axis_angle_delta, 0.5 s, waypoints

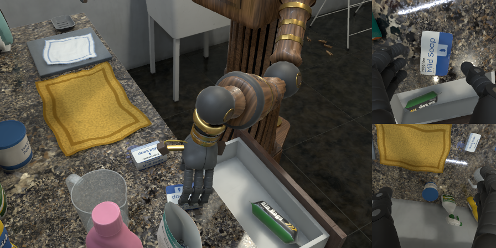R 666 30 1300, 0 0 -100, 0 100 0, 126, tips 0 -75 145, 23 74 147, 0 74 147, -23 74 147. L 667 413 941, 19 -13 -97, -53 -85 1, 84, tips 0 51 145, 23 -50 146, 0 -51 147, -23 -51 147. Camera 1036 821 1625, -49 -55 -67, -74 67 0

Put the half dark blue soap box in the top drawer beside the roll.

right position: 0.0 0.0 0.0
left position: 0.8 -0.5 -4.9; rotation: 0.57 0.78 -0.25 1.5; gripper: 5.4; thumb: 0.0 -1.2 0.0; index: 0.0 2.1 0.0; middle: 0.0 2.1 0.0; ring: 0.0 2.1 0.0
